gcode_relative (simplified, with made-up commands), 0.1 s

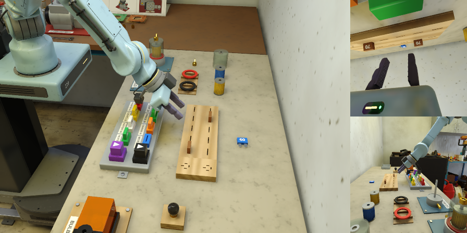R 618 -232 88, 69 2 -72, -4 100 -1, 44. Camera 709 -975 620, -11 79 -61, 99 14 0

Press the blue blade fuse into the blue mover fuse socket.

G91 G1 X21.6 Y-2.8 Z-1.5 A0.1 B1.3 C0.2 S43.7
